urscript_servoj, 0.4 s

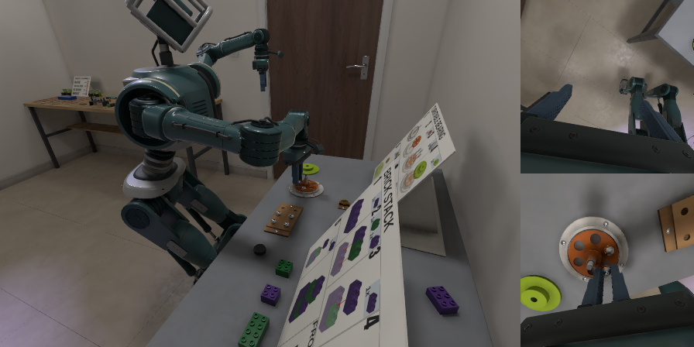R joints 83 26 -94 100 -98 85 -75, 431 -64 41, 0 -1 -100, -50 -87 1, 14. L joints 27 108 -6 116 115 -102 24, 299 424 275, 0 0 -100, 0 -100 0, 110. Torso joints 306. Base. Camera 384 -884 490, -9 89 -46, 100 7 -6
servoj([1.4432, 0.4462, -1.6419, 1.7454, -1.7051, 1.4787, -1.3094]) # right
rq_move(223) # right
servoj([0.4758, 1.8888, -0.1103, 2.0303, 2.0031, -1.7740, 0.4105]) # left
rq_move(0) # left
set_torso([0.306])
set_base([0.000, 0.000, 0.0000])

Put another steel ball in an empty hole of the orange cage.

servoj([1.4234, 0.4440, -1.6554, 1.7391, -1.7265, 1.4598, -1.3099]) # right
rq_move(255) # right
